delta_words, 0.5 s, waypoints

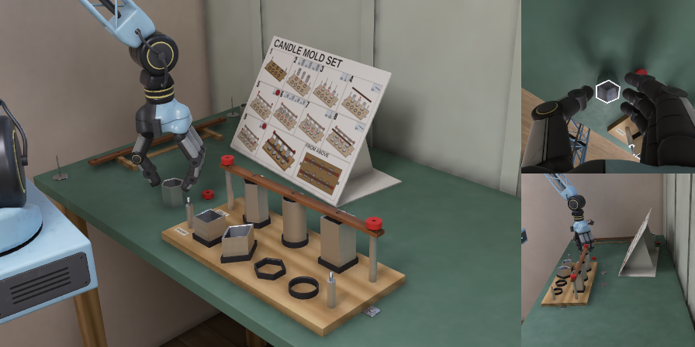R -222 654 1388, 3 100 0, 100 -3 -9, 51, tips 0 -38 176, 30 36 178, 0 36 178, -30 36 178. Base. Camera 719, -2 43 90, 100 5 0

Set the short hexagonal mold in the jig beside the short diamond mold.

R down 15 tipaway 0t500500500i500500500m500499500r500499500 B500500500
